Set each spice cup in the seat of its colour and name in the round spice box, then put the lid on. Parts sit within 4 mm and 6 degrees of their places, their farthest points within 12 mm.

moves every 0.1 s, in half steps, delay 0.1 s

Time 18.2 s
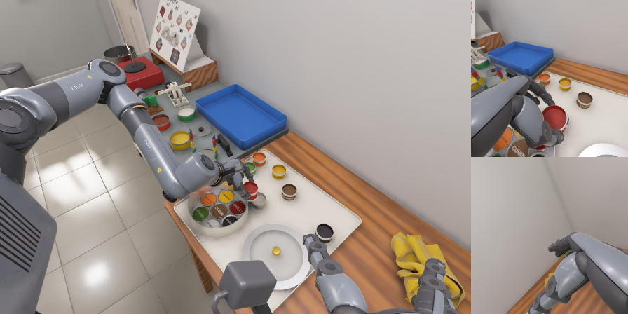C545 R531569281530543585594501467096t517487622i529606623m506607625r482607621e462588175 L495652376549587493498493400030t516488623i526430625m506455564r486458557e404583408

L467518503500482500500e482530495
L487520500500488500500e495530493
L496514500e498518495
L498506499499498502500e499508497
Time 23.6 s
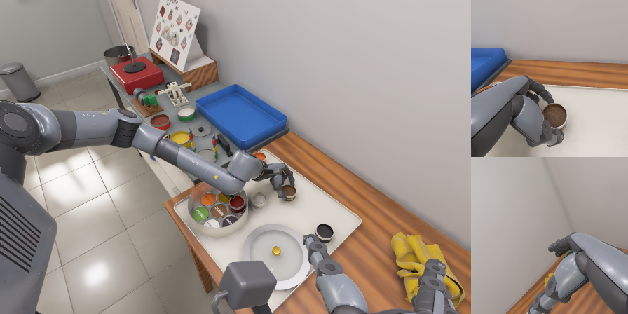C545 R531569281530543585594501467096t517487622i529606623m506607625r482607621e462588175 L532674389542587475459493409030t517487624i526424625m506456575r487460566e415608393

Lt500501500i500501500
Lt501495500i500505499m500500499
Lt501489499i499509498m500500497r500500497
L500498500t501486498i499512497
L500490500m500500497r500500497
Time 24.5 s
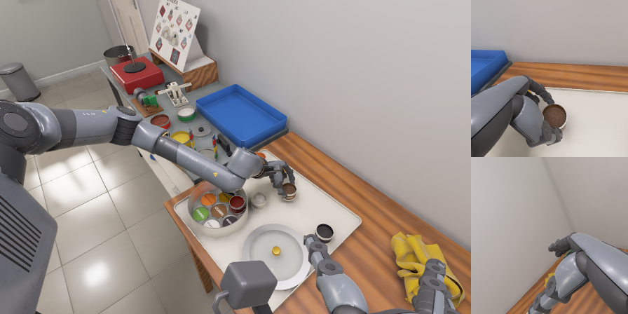C545 R531569281530543585594501467096t517487622i529606623m506607625r482607621e462588175 L531668389542587474459493409027t516485623i526427625m506456569r487460561e413604397

L449448489497508501500
L430458483497508501500m500500497r500499498
L414472479500506500500
L406486477500506500500e425458526
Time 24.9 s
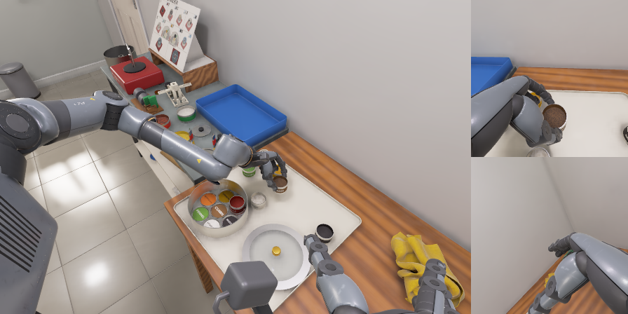C545 R531569281530543585594501467096t517487622i529606623m506607625r482607621e462588175 L519658386541587471454492412027t516485623i526427625m506456566r487459558e400597403

L404494476499508502500m500499498r500499499e427452523
L404496476499508502500e428452516
L401498477500508500500e428446512
L404498476498508499500e437440508
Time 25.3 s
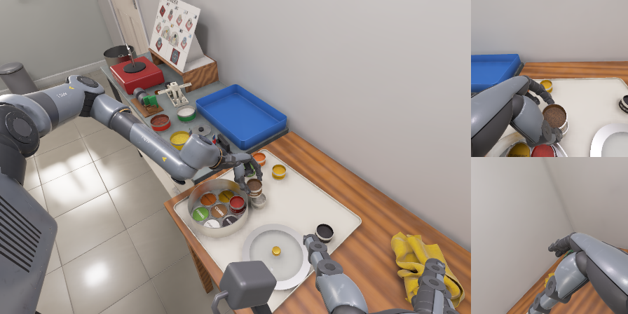C545 R531569281530543585594501467096t517487622i529606623m506607625r482607621e462588175 L498656381539587470449493414028t516485623i526427625m506455564r487458557e385586407

L406498477497506501500e446438503
L420498480499506502500e458438503
L436500484500506500500
L458500489
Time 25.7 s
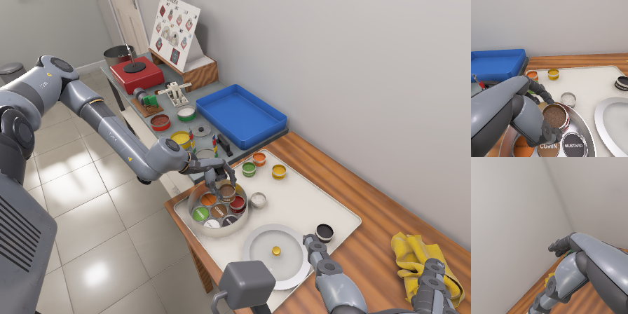C545 R530569281530543585594501467096t517487622i529606623m506607625r482607621e462588175 L481656376537587468446492416028t516485623i526427625m506455564r487458557e376576408

L474500493
L488500498
L496500500
hold
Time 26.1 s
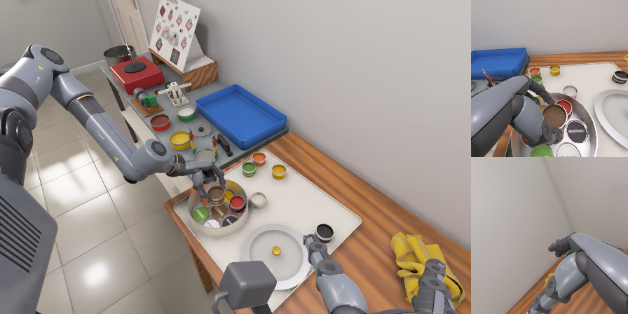C545 R531569281530543585594501467096t517487622i529606623m506607625r482607621e462588175 L474656375537587467444492417028t516485623i526427625m506455564r487458557e374570408

hold
L500510504
L501522507
L501542507
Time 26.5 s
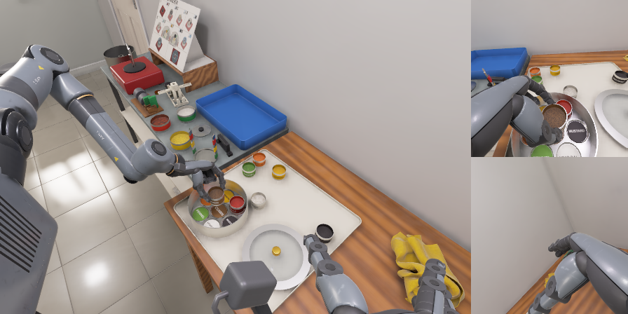C545 R531569281530543585594501467096t517487622i529606623m506607625r482607621e462588175 L475657375537587467444492417028t516485623i526427625m506455564r487458557e373573407

L499558506t504486499r500499499
L498560504
L500552500t503489499i499510498e500544491
L501536498t500496500i500503500r500501501e503528495
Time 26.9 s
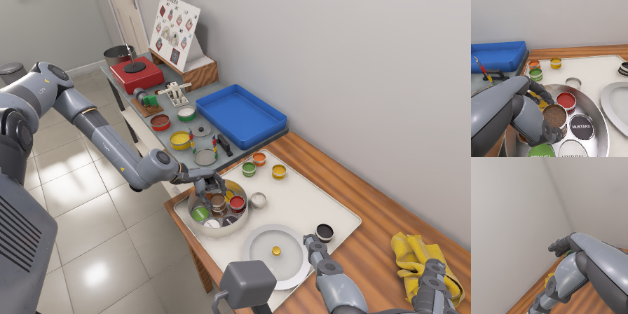C545 R531569281530543585594501467096t517487622i529606623m506607625r482607621e462588175 L475669376537587467444492417028t517485624i526427625m506455564r486457556e372584405

L500522500t499500500i500499500e500518496
L497510501t499501500i500499500
L498502499t499502500i500499500
Lt499503500i500498500
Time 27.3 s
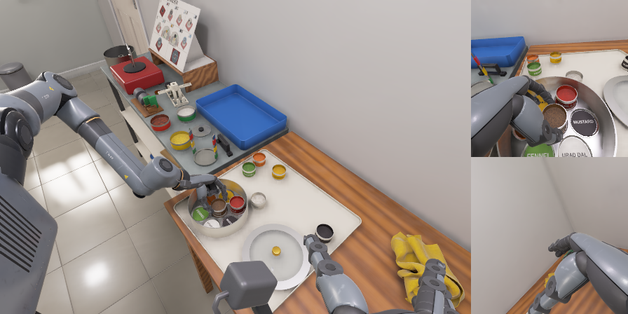C545 R531569281530543585594501467096t517487622i529606623m506607625r482607621e462588175 L475673376537587467444492417031t516487624i526424625m506455564r487458557e372587405

Lt500505500i501494500m500500502r500500501
Lt501502500i501494500m500501505r500501505
Lm500502507r500502506
L500498500m500501507r500501506
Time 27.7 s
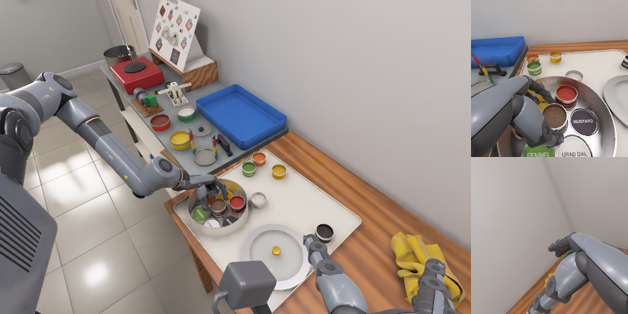C545 R531569281530543585594501467096t517487622i529606623m506607625r482607621e462588175 L475673376537587467444492417037t516490624i527419625m506456567r487459560e372587405

L500490500m500500506r500500505
L501476498500502500500t500501500i500498500r500500503
L509456496503506504500r500500502
L522442493506508505500t500503500i500497500
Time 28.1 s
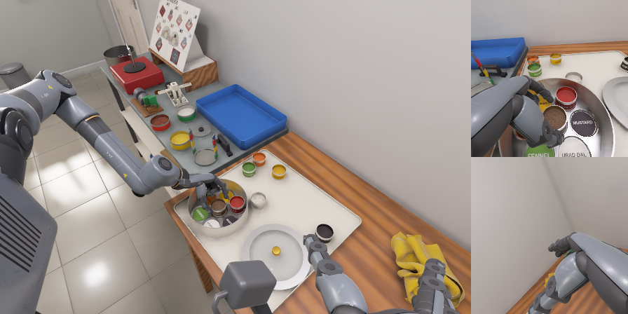C545 R531569281530543585594501467096t517487622i529606623m506607625r482607621e462588175 L475670376537587467444492418037t516490624i527417625m506456574r487460566e373583406

L546444486506512505500
L568456479506512505500
L589474472508512506500
L603492468509512505500e583566492
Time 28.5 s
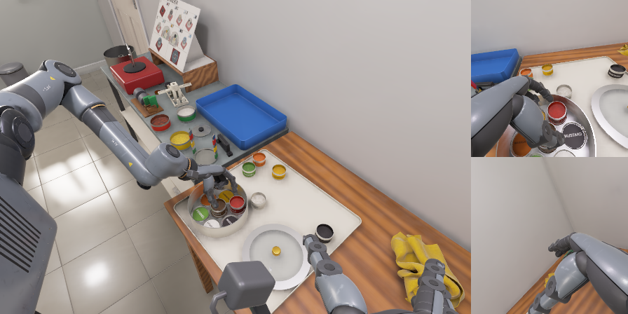C545 R531569281530543585594501467096t517487622i529606623m506607625r482607621e462588175 L486659372530590468437494422041t516493624i527415625m506456574r487460567e383585407

L609502465507512504500e594564484
L607506464506512505500
L607506464506512505500
L605506465507512504500
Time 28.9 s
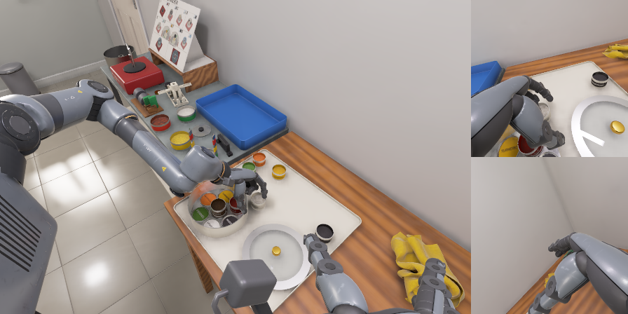C545 R531569281530543585594501467096t517487622i529606623m506607625r482607621e462588175 L509660365523593470431495428041t516493624i527415625m506456574r487460567e404597402

L606506466509512505500
L606506466509510505500e604516453
L606506466507510504500e602508448
L605508467507510504500e595504439
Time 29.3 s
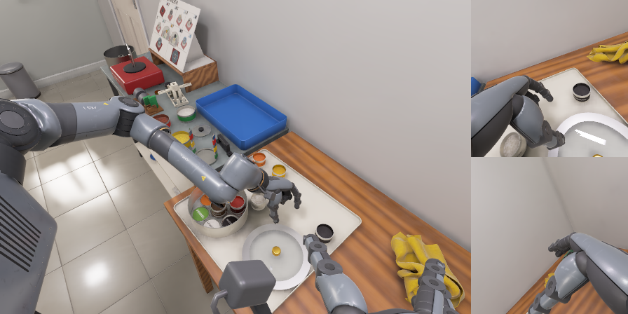C545 R531569281530543585594501467096t517487622i529606623m506607625r482607621e462588175 L532661357517595474425496434041t516493624i527415625m506456574r487460567e427601392

L593506470505510503500e584500440
L576504477505508503500
L553504485504504502500
L531502492503502499500
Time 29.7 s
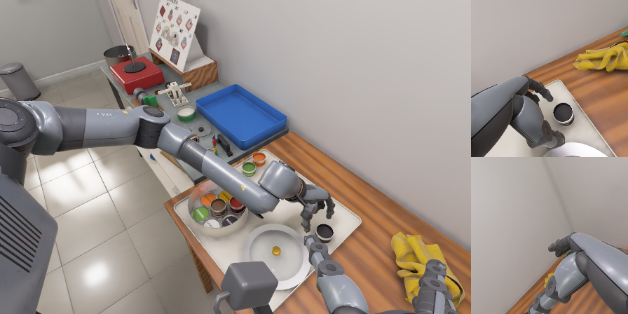C545 R531569281530543585594501467096t517487622i529606623m506607625r482607621e462588175 L550663351512597477420495440041t516493624i527415625m506456574r487460567e442601380

L513502498
hold
L499500502500500500500
L499500502
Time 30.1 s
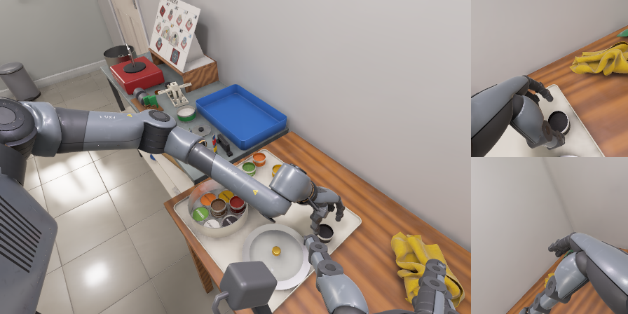C545 R531569281530543585594501467096t517487622i529606623m506607625r482607621e462588175 L553663350512597478420496440041t516493624i527415625m506456574r487460567e443601379

hold
hold
hold
L499510502
L500522500
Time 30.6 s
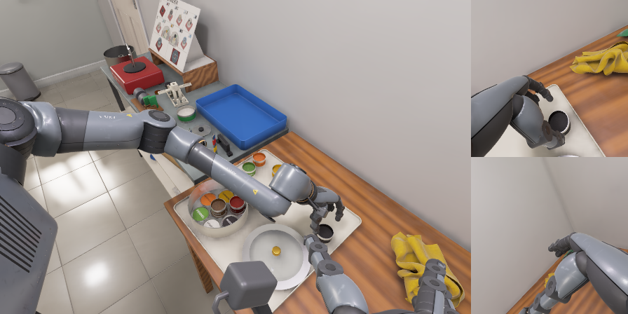C545 R531569281530543585594501467096t517487622i529606623m506607625r482607621e462588175 L553663351512597478420496440041t516493624i527415625m506456574r487460567e443601379

L498536499
L498544499t501499500i500503500
L497538501t500496500i499505500
L500526500i499505500
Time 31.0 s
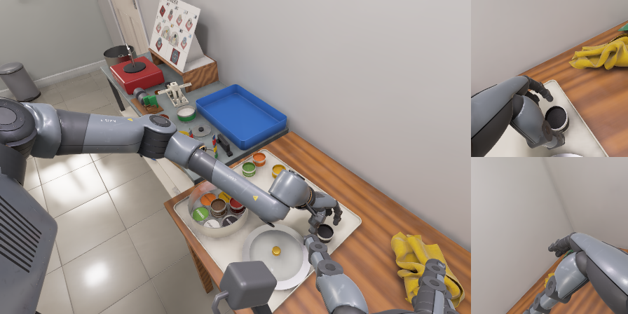C545 R531569281530543585594501467096t517487622i529606623m506607625r482607621e462588175 L553671351512597477420496440040t517492624i527416625m506456574r487460567e443604376

Li500505500
Lt500498500i499505500
L500500500t500498500i499505500
Lt500498500i499505500
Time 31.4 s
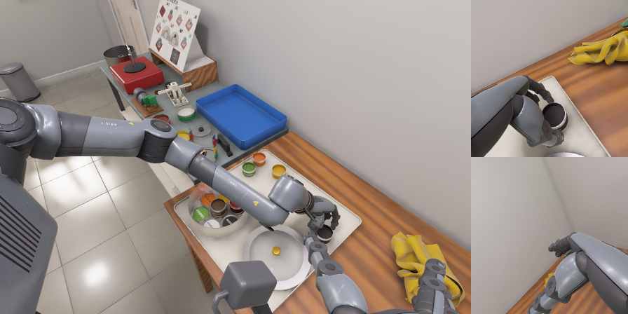C545 R531569281530543585594501467096t517487622i529606623m506607625r482607621e462588175 L553673351512597478420496440033t517489624i526423625m506456574r487460567e443605375

Lt500497500i499505500
Lt500496500i499505500
Lt501497500i500503500
Lt501492499i500507498m500500498r500500498
L500498500t501487498i499511497m500500497r500500497
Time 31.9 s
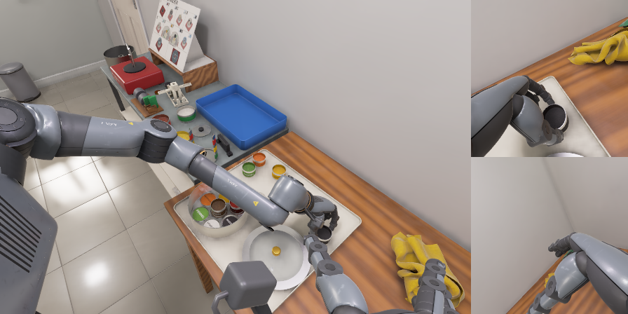C545 R531569281530543585594501467096t517487622i529606623m506607625r482607621e462588175 L553674351512597478420496440030t517487624i526426625m506456574r487460567e443605375

L500490500t501487498i499512497m500500497
L497478501t501486498i499514497m500500497r500500497
L485468503m500500497r500500497e488486527
L468464506t502486499m500500497r500500497e476484542
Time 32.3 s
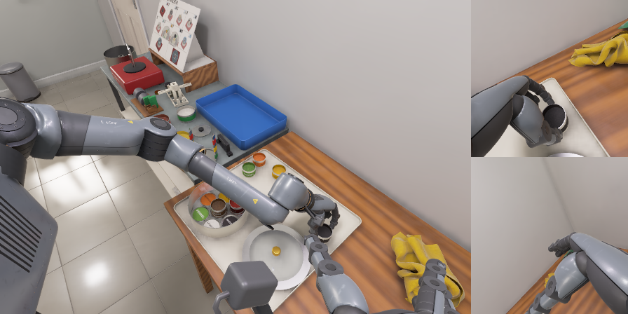C545 R531569281530543585594501467096t517487622i529606623m506607625r482607621e462588175 L552670351512597478420496440028t515486623i526427625m506456570r487460562e442604378

L440464511m500500497r500500497e455488555
L417466515e434490565
L402470518t503486498m500500497r500499497e424486566
L397474520e419482564
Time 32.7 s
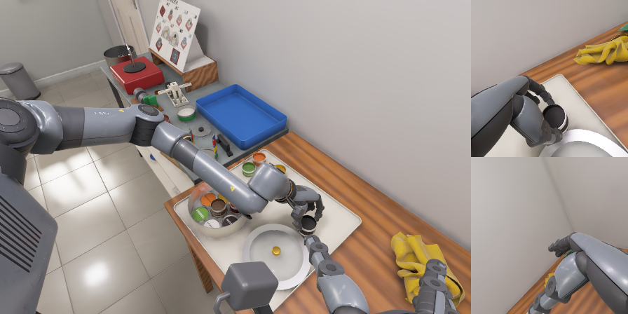C545 R531569281530543585594501467096t517487622i529606623m506607625r482607621e462588175 L536663354512597478420497440028t515486624i526427625m506456566r487459559e429601391

L395476519499500502500e416478557
L395478519m500499498r500499499e417472551
L395478519e415464546
L395478519e415454541
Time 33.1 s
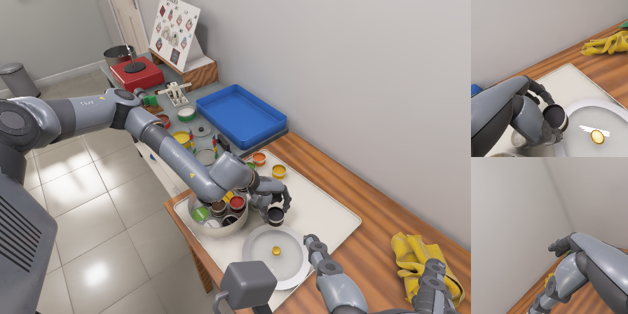C545 R531569281530543585594501467096t517487622i529606623m506607625r482607621e462588175 L513658358512597478420496440028t516486623i526427625m506455564r487458557e411595402

L395480519e416446535
L398484518e419438530
L409490518499500502500e429444519
L425496514e443452510
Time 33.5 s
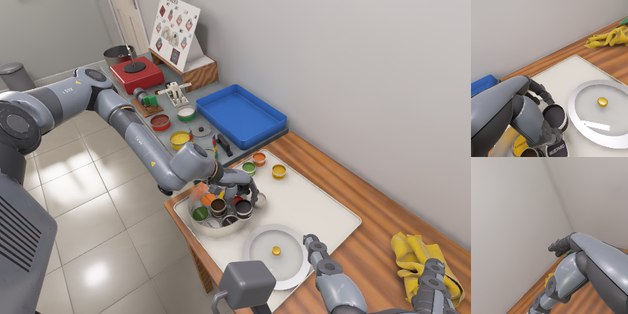C545 R531569281530543585594501467096t517487622i529606623m506607625r482607621e462588175 L491654362512597478420496440028t516486623i526427625m506455563r487458557e394583408

L452504509e465466506
L475512505
L490510502
hold
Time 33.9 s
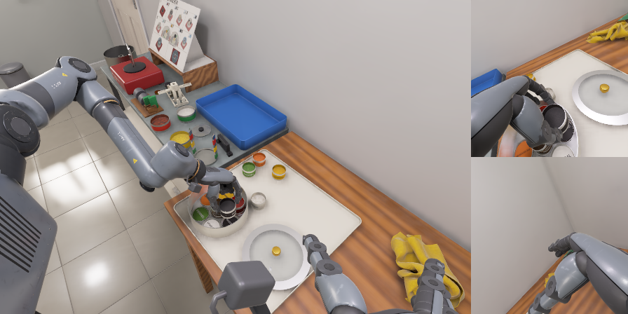C545 R531569281530543585594501467096t517487622i529606623m506607625r482607621e462588175 L484656363512597477420496440028t516486623i526427625m506455563r487458557e388579409

hold
hold
L503508504t504486498r500499499
L506522505
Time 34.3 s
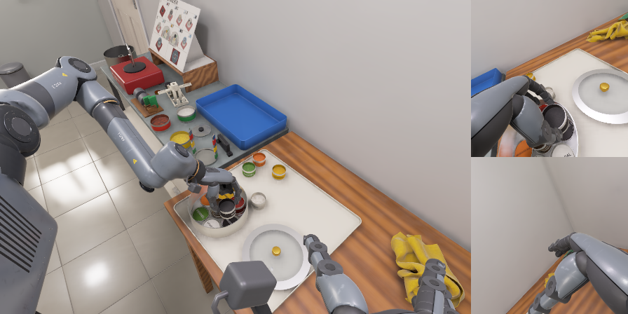C545 R531569281530543585594501467096t517487622i529606623m506607625r482607621e462588175 L484656363511597477420495440028t516486623i526427625m506455563r486457557e389579409

L506542505
L504556505
L501558503
L500550500t501490499i499510498
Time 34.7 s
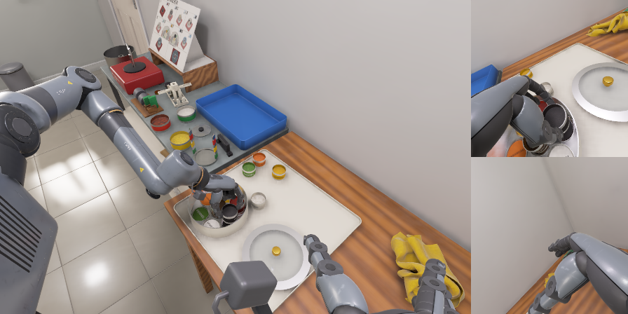C545 R531569281530543585594501467096t517487622i529606623m506607625r482607621e462588175 L486666364511597477420495440028t517486623i526427625m506455563r486457556e389585408

L500536500t501497500i500504500
L500522500t500501500i500499500
L498512499t500501500i500499500
L498504499t500502500i500498500
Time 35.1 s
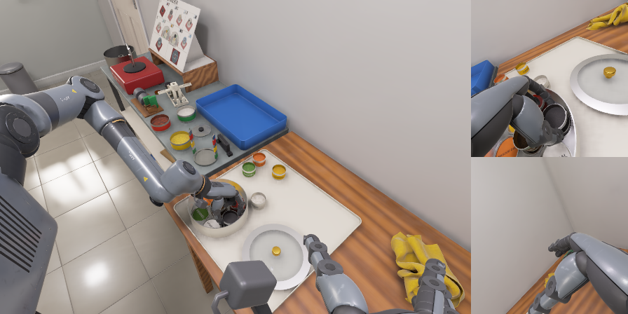C545 R531569281530543585594501467096t517487622i529606623m506607625r482607621e462588175 L486673364511597477420495440031t517488623i526425625m506455563r486457556e389591406

Lt500502500i500498500
Lt500505500i500493500m500500502r500501502
Lt500503500m500501506r500502506
Lt500501500m500502507r500503506
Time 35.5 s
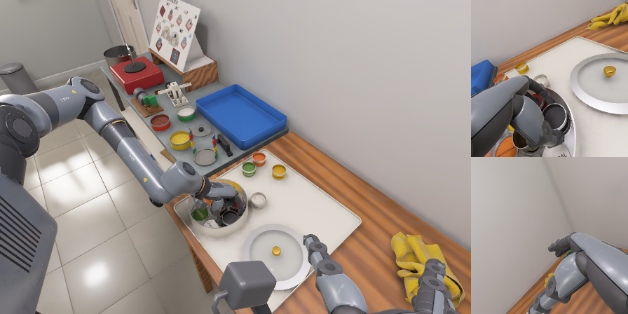C545 R531569281530543585594501467096t517487622i529606623m506607625r482607621e462588175 L485673364511597477420495440038t517492623i527420625m506456566r487458558e389592406

L498498499t500498500m500501507r500502506
L498488499m500500505r500501505
L500476500t500499500m500499504r500500504
L504454502504506500500
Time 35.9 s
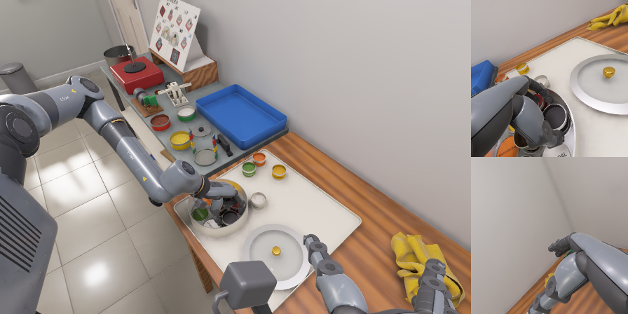C545 R531569281530543585594501467096t517487622i529606623m506607625r482607621e462588175 L485670364511597477420495440036t517490623i527418625m506457574r487460566e389590406

L507436504510512503500t500501500i500498500e510450515
L518434516516518504500e518446514
L533446531520522504500t500503500i500497500e519452512
L550464551522526505500e527472505
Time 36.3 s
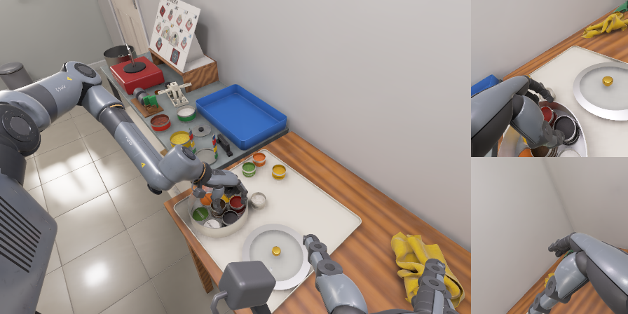C545 R531569281530543585594501467096t517487622i529606623m506607625r482607621e462588175 L489658368507599487413500450038t517491623i527416625m506456575r487460566e392580409

L564484568522526505500e530486502
L573502577521526502500
L574512578521524502500
L574516578520524504500
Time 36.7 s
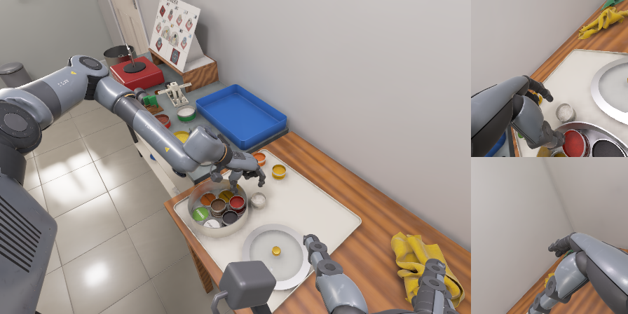C545 R531569281530543585594501467096t517487622i529606623m506607625r482607621e462588175 L504657384503600502405503468041t517493623i527415625m506456575r487460566e400579409

L574516578521524502500
L573516579521524502500
L570518578521524502500
L564514568520522501500
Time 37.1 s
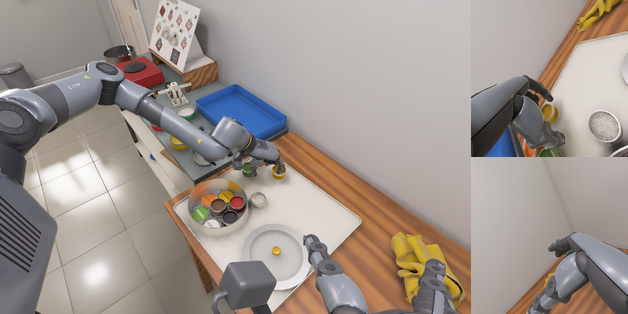C545 R531569281530543585594501467096t517487622i529606623m506607625r482607621e462588175 L518660399502599515401504484041t517493623i527415625m506456575r487460566e408582407

L553512555517518502500
L536508539512512502500e533500488
L521506525507508499500e522498493
hold
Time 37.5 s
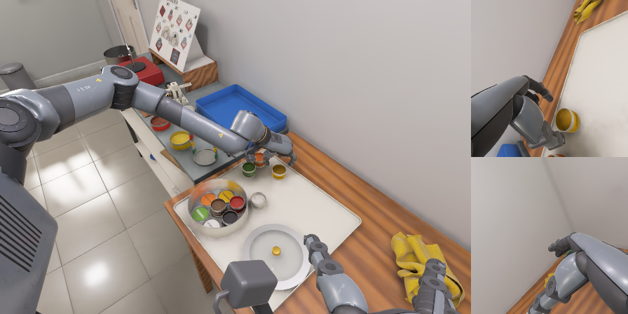C545 R531569281530543585594501467096t517487622i529606623m506607625r482607621e462588175 L528662411503597525400504497041t517493623i527415625m506456575r487460566e419583404

L501500503
hold
L500500500
L500502500
L498510499
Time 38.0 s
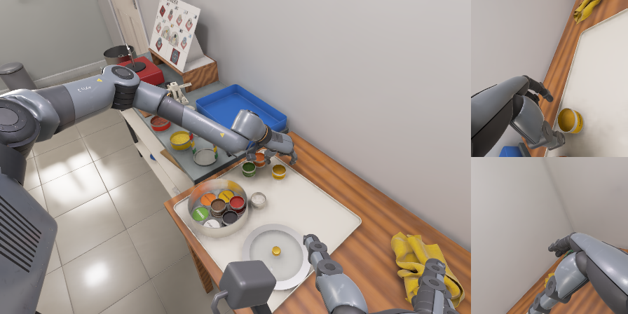C545 R531569281530543585594501467096t517487622i529606623m506607625r482607621e462588175 L528662411503597525400504497041t517493623i527415625m506456575r487460566e419584403

L496522500
L494536499
L494544499t500497500i500503500
L496540500502500501500t500495500i500505500
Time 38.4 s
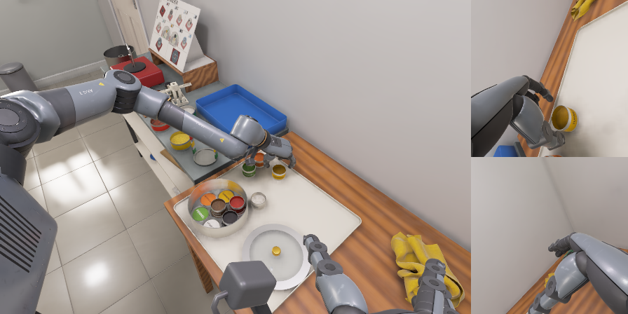C545 R531569281530543585594501467096t517487622i529606623m506607625r482607621e462588175 L527668411503597525400504497041t517493623i527415625m506456575r487460566e419586403

L500526500t500495500i500505500
L500514500t500496500i500505500
Li500505500
Lt500498500i500505500
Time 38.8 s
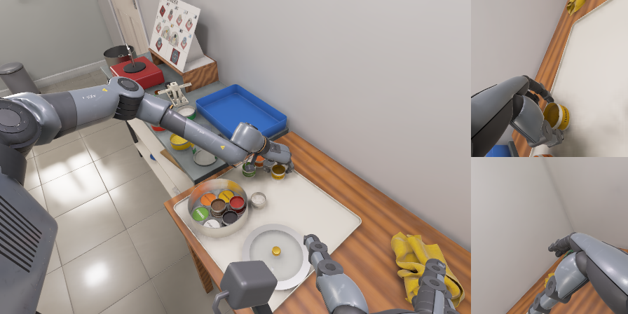C545 R531569281530543585594501467096t517487622i529606623m506607625r482607621e462588175 L527673411503596526400504497031t517487623i526422625m506456575r487460566e420590401

Lt500497500i500505500
Lt500496500i500505500
Lt500499500i500502500
Lt500494500i499506499m500500499r500500499
Lt500489499i499511498m500500497r500500497
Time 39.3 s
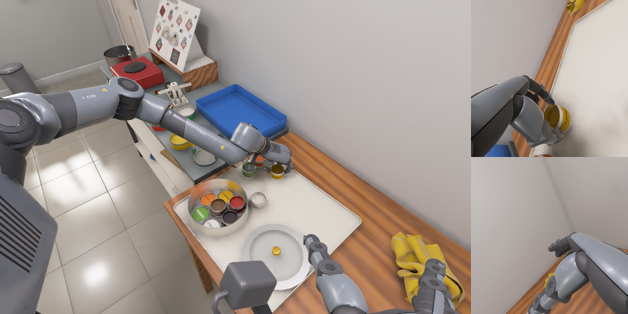C545 R531569281530543585594501467096t517487622i529606623m506607625r482607621e462588175 L527673411503596526400504497029t517486624i526426625m506456575r487460566e420590401

L500498500t501487498i499512497
L500490500t502485498i499514497m500500497r500500497
L498480499m500500497r500500497
L488470496m500500497r500500497
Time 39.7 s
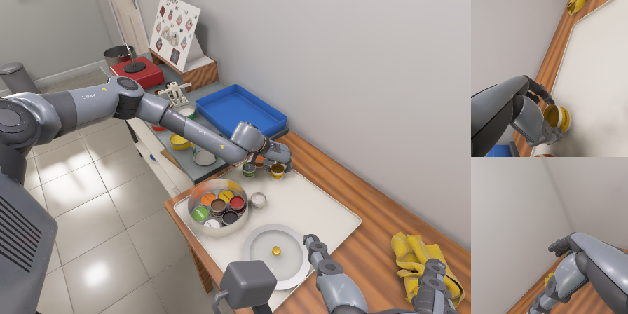C545 R531569281530543585594501467096t517487622i529606623m506607625r482607621e462588175 L527671411503596526400504497027t516485623i526427625m506456571r487460562e419589402

L477464488500502500500m500500497r500500497
L455462478499504502500
L434462467499504502500m500500497r500499497
L419464462500504500500
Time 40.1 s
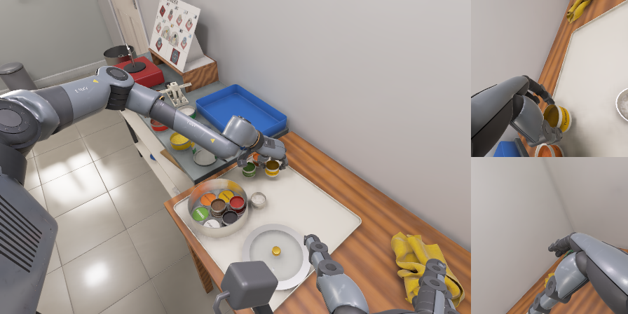C545 R531569281530543585594501467096t517487622i529606623m506607625r482607621e462588175 L518663407503597526400503499027t516485623i526427625m506456567r487460559e410582406

L413468459m500500497e431454520
L412472456499504502500r500499499e435444516
L411474455499504502500
L412476456499504502500
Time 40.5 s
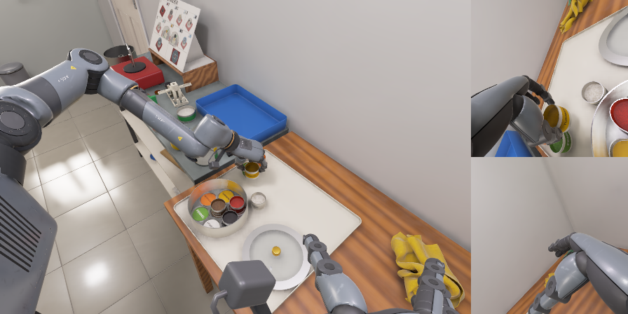C545 R531569281530543585594501467096t517487622i529606623m506607625r482607621e462588175 L499657398504596526400503502027t516485623i526427625m506456564r487458557e396572410

L414478457
L424486464499504502500
L438496472
L462504482
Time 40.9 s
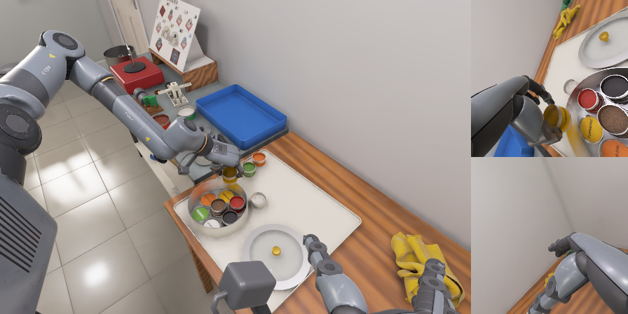C545 R530569281530543585594501467096t517487622i529606623m506607625r482607621e462588175 L483654390504596526400503505027t516485623i526427625m506456564r487458557e386562410

L481510490500502500500
hold
L498504499499502502500
L500500500
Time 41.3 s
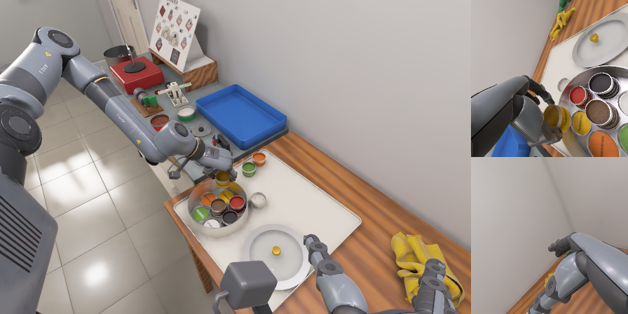C545 R531569281530543585594501467096t517487622i529606623m506607625r482607621e462588175 L481655389504596526400503506027t516485623i526427625m506456564r487458557e385562409

hold
L500500500t504485498m500499499r500499499
L503510499
L503522499503500499500
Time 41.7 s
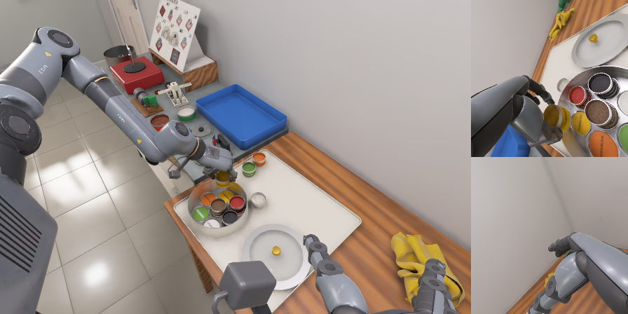C545 R531569281530543585594501467096t517487622i529606623m506607625r482607621e462588175 L481656388504596526400503506027t517485624i526427625m506455564r486457556e385562409

L504542497
L504558497501500498500
L501560498
L498552499t501489499i499510498
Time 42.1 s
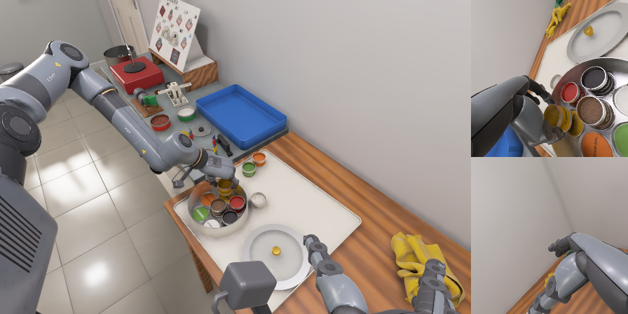C545 R531569281530543585594501467096t517487622i529606623m506607625r482607621e462588175 L482667388505596527400503506027t518485624i526427625m506455563r486457556e387572410

L498536499t500496500i499504500
L499522497t500501500i500499500
L498510499t500501500i500499500
Lt500502500i500498500
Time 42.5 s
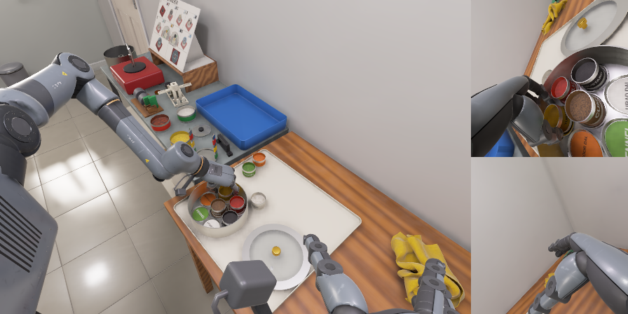C545 R531569281530543585594501467096t517487622i529606623m506607625r482607621e462588175 L482672388505596527400503506030t517486624i526425625m506455563r486457556e387577409

Lt500502500i500498500
Lt501505500i501493500m500500502r500501502
Lt500503500m500501505r500501505
Lm500500506r500501505
L500498500m500500506r500501505
